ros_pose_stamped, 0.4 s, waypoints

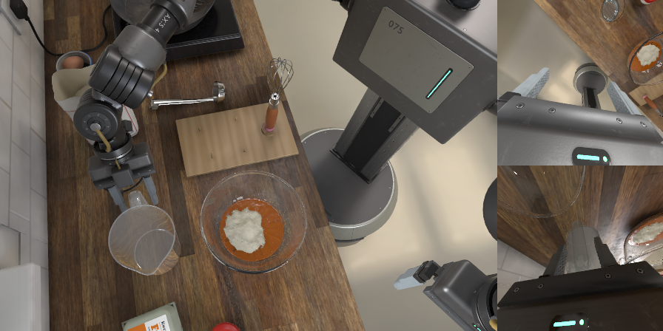R 744 -188 89, 20 45 -87, -91 42 1, 52. L 559 298 291, 0 0 -100, 0 -100 0, 110. Base. Camera 765 116 800, -31 -27 -91, -72 70 4
right_pose: {position: {x: 0.7442, y: -0.1882, z: 0.0894}, orientation: {x: -0.520, y: 0.815, z: 0.141, w: 0.215}}
right_gripper: {position: 0.0517}
left_pose: {position: {x: 0.5589, y: 0.2977, z: 0.2913}, orientation: {x: 1.000, y: 0.000, z: 0.000, w: 0.000}}
left_gripper: {position: 0.1100}
base: {forward: 0.0000, left: 0.0000, turn_left: 0.000}

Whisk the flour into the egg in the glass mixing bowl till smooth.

right_pose: {position: {x: 0.7196, y: -0.2226, z: 0.1643}, orientation: {x: -0.530, y: 0.805, z: 0.154, w: 0.216}}
left_pose: {position: {x: 0.5585, y: 0.2976, z: 0.2916}, orientation: {x: 1.000, y: 0.000, z: 0.000, w: 0.000}}
base: {forward: -0.0001, left: 0.0000, turn_left: 0.000}
